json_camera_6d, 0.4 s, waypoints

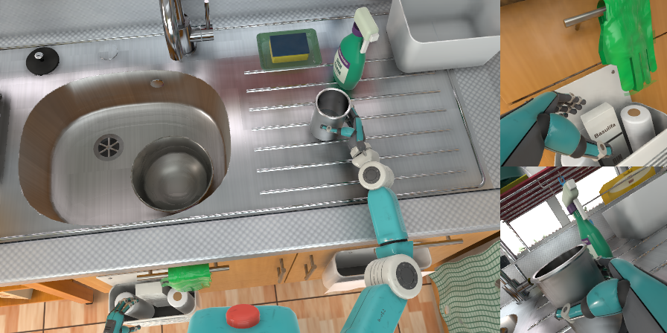R 175 -108 991, -86 -44 26, 50 -80 33, 63, tips 11 0 83, 13 75 78, 2 75 80, -8 74 78, -19 70 67. L -284 369 1140, 55 -5 84, 11 99 -1, 56, tips 10 2 82, 14 -64 83, 3 -64 83, -8 -65 80, -19 -64 70. Camera 1676, 0 -38 -92
{"right": {"position": [0.175, -0.108, 0.991], "rotation": [-0.063, -0.415, -0.908, 0.504, -0.798, 0.330], "gripper": 0.063, "thumb": [0.011, 0.000, 0.083], "index": [0.013, 0.075, 0.078], "middle": [0.002, 0.075, 0.080], "ring": [-0.008, 0.074, 0.078], "little": [-0.019, 0.070, 0.067]}, "left": {"position": [-0.284, 0.369, 1.140], "rotation": [0.831, -0.096, -0.548, 0.107, 0.994, -0.012], "gripper": 0.056, "thumb": [0.010, 0.002, 0.082], "index": [0.014, -0.064, 0.083], "middle": [0.003, -0.064, 0.083], "ring": [-0.008, -0.065, 0.080], "little": [-0.019, -0.064, 0.070]}}

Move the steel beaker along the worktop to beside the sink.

{"right": {"position": [0.176, -0.111, 0.985], "rotation": [-0.065, -0.420, -0.905, 0.505, -0.796, 0.333], "gripper": 0.049, "thumb": [0.009, 0.035, 0.077], "index": [0.013, 0.059, 0.082], "middle": [0.003, 0.064, 0.081], "ring": [-0.008, 0.069, 0.080], "little": [-0.018, 0.070, 0.067]}, "left": {"position": [-0.283, 0.369, 1.140], "rotation": [0.831, -0.096, -0.548, 0.107, 0.994, -0.012], "gripper": 0.057, "thumb": [0.010, 0.002, 0.082], "index": [0.014, -0.064, 0.083], "middle": [0.003, -0.063, 0.083], "ring": [-0.008, -0.065, 0.080], "little": [-0.019, -0.064, 0.070]}}
